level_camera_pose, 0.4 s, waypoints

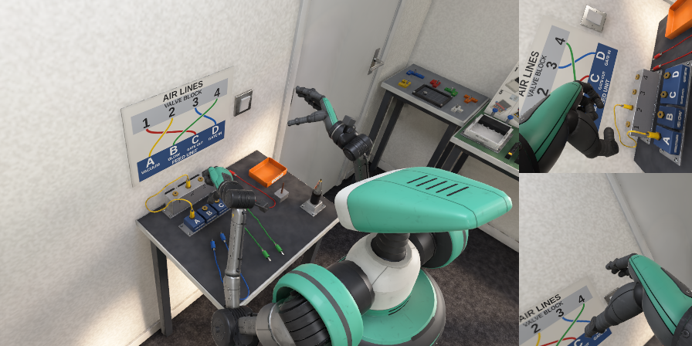R 179 624 979, -93 20 30, 19 -43 88, 96, tips 15 -12 123, 21 106 124, 4 106 125, -13 107 122, -28 104 102. L -56 874 856, -54 79 28, -2 32 -95, 22, tips 17 -21 106, 17 -73 107, 6 -43 74, -10 -41 64, -22 -39 57. Base. Camera 1076, 8 68 73, 99 -11 0
R545656495407520530519457588096t500500500i500500500m500500500r500500500l500500500 L486718464446579528498532405022t500500500i500500500m500500500r500500500l500500500 B500500500

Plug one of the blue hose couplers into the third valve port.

L491721456466592519546534418022t500500499i499500500m500500499r500501502l500500501
